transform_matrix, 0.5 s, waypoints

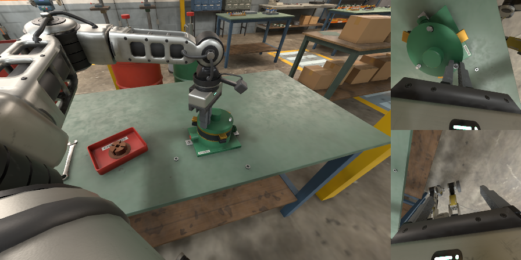R 342 -215 1067, 0 0 -100, 0 -100 0, 110. L 432 228 959, 1 -1 -100, -100 -8 -1, 12. Base. Head 34 43. Camera 109 46 1271, 61 41 -68, 56 -83 0
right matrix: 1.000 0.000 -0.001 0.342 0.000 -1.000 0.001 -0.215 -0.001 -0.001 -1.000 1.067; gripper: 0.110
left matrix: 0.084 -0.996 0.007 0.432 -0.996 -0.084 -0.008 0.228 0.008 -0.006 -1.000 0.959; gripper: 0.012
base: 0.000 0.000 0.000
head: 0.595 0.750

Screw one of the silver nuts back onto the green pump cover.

right matrix: 1.000 0.000 -0.001 0.341 0.000 -1.000 0.000 -0.215 -0.001 0.000 -1.000 1.067
left matrix: -0.861 -0.509 0.002 0.431 -0.509 0.861 0.001 0.229 -0.002 0.000 -1.000 0.959; gripper: 0.000
